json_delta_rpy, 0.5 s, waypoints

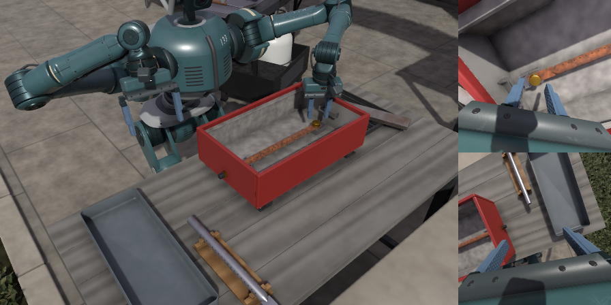R 337 -309 261, 30 -5 -95, -18 -98 -1, 110. L 409 211 107, -1 0 -100, -60 -80 0, 42. Base. Camera 1074 -653 799, -62 47 -62, 62 79 -2

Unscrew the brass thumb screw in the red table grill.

{"right": {"position": {"x": 0.1, "y": 0.0, "z": 0.1}}, "left": {"position": {"x": 0.1, "y": 0.6, "z": -28.3}, "rotation": {"roll": 0.0, "pitch": -0.1, "yaw": 0.0}}, "base": {"forward": -0.2, "left": -0.1, "turn_left": 0.0}}
